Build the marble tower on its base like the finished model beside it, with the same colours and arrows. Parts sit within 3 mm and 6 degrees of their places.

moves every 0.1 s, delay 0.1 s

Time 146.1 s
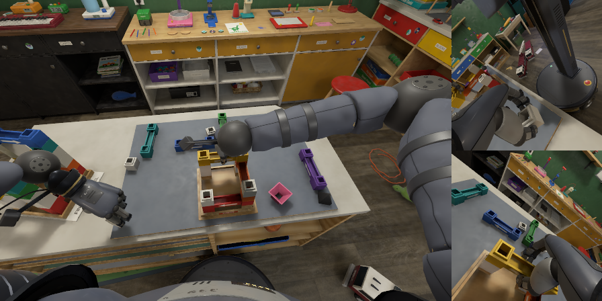C553 R497621335498600499489501599026t515524624i524564626m507565625r490543556l478541551e580553312 L424633290500600500405500531031t515477624i524432625m506432625r491459559l479459553e363555241 E504553

R501497501t500490500i500515500m500513500r500498504l500499504 L547475509500490499500r499499498l500499498
R501489500m500513500l500499503e499489500 L551480510500488499500
R501479501t500494500r500498507l501498506 L552483510500488499500e507493541
R504469505l500500503 L553485509500488499500
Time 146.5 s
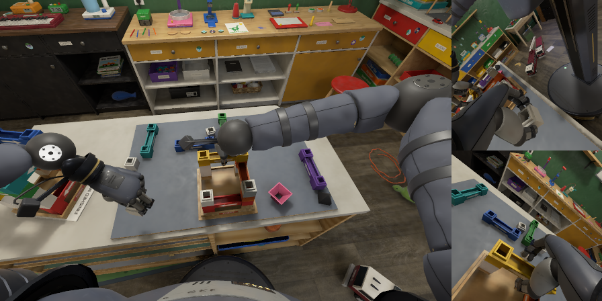C553 R498620335498600499489501599046t515515624i524577626m507576625r490541559l478541553e580552312 L444622294500600500402500518031t515477624i524432625m506432625r490458556l478458551e363554252 E504553

R510466511l500500503 L553485509501488499500
R523474525500498500500r500500502l500500502e523483490 L553485510501488499500
R535491537500496500500r500500502e530494487 L552486510501488499500
R540505543500496500500e530505487 L549490509501490499500
